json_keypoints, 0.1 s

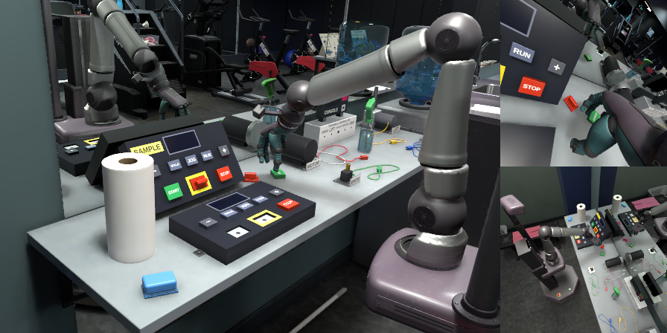R 510 -76 81, -2 1 -100, 83 -56 -2, 56, tips 15 12 124, 23 82 126, 6 82 125, -10 40 66, -22 39 60. Base. Camera -30 942 514, 48 -80 -36, -85 -53 5
{"arm": {"points": [512.2, -77.5, 200.7, 478.7, -55.3, 81.5, 541.6, -97.3, 80.0], "thumb": [15.2, 11.5, 124.2], "index": [23.4, 82.3, 125.6], "middle": [6.1, 82.0, 125.4], "ring": [-9.8, 40.3, 66.2], "little": [-21.5, 38.8, 59.5]}, "base": [0.0, 0.0, 0.000]}

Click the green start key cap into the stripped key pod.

{"arm": {"points": [526.3, -141.4, 200.1, 496.6, -116.3, 80.5, 554.9, -164.8, 79.8], "thumb": [15.3, 12.1, 124.1], "index": [23.2, 82.5, 125.4], "middle": [6.2, 82.7, 125.3], "ring": [-9.9, 40.4, 66.3], "little": [-21.3, 38.7, 59.5]}, "base": [-0.1, -0.1, 0.000]}
